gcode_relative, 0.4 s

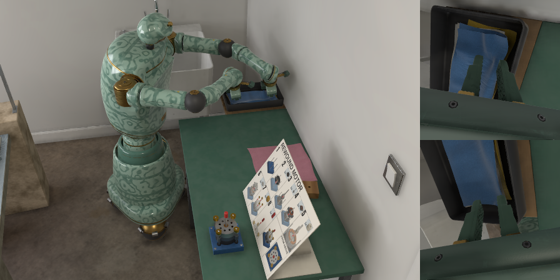R 507 139 83, -4 52 -85, 36 -79 -50, 21. L 667 217 81, -2 52 -86, 35 -80 -49, 21. Base. Camera 963 -1684 1335, -24 73 -63, 96 30 -2

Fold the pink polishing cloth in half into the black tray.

T1 G91 G1 X-8.9 Y-2.0 Z30.8 A-9.0 B-2.3 C1.0 S36.9
T2 G91 G1 X-7.3 Y-1.4 Z31.7 A-8.9 B-1.6 C0.9 S37.3
